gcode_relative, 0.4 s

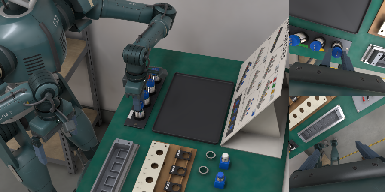R 379 -243 240, 0 0 -100, 0 -100 0, 110. L 362 138 69, 0 1 -100, 32 -95 -1, 28. Base. Camera 1076 -783 1195, -44 58 -68, 82 57 -4

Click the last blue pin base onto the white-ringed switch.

T2 G91 G1 X0.8 Y-0.1 Z-9.7 A0.0 B0.0 C0.0 S17.3
